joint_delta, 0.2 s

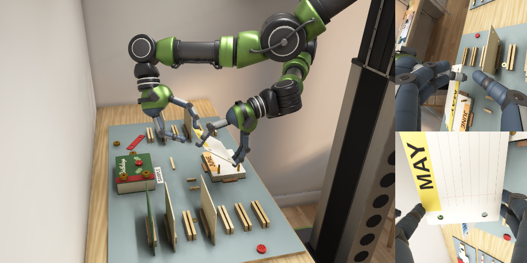R joints -57 3 86 108 57 84, 487 121 998, 57 5 -82, -82 2 -57, 104, tips 0 -61 146, 12 61 146, -12 60 147. L joints -21 42 46 153 98 5, 573 121 1072, -62 51 -59, 74 13 -66, 32, tips 0 25 145, 12 -24 147, -12 -24 146. Torso joints 817. Base. Camera 726 867 1484, -21 -85 -48, -97 23 1

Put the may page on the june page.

R538466567650504370485t500517502i500486502m500484502 L509416648489481483507t500503500i500496500m500496500 B500500500
